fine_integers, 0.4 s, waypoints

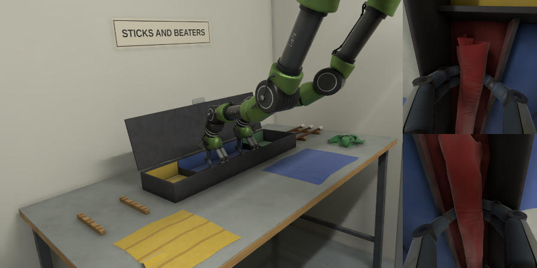R 612 -91 833, -21 0 -98, -98 0 21, 36, tips 0 -27 146, 12 26 147, -12 26 147. L 610 110 833, -21 0 -98, 98 0 -21, 36, tips 0 27 145, 12 -25 146, -12 -25 146. Base. Camera -289 1004 1295, 72 -65 -24, -68 -73 -8
61179,-9078,83346,21122,-21094,-2237,3629,0,-2725,14566,1152,2607,14682,-1151,2621,14673,61018,10970,83317,-21078,-21170,2251,3550,0,2724,14543,1151,-2543,14622,-1152,-2529,14624,0,0,0

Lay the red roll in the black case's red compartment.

61134,-9090,83677,21139,-21108,-2209,4016,0,-2732,14562,1152,3000,14711,-1151,2941,14721,61064,10958,83595,-21080,-21178,2239,3867,0,2681,14556,1151,-2743,14722,-1152,-2829,14724,-10,-11,-2
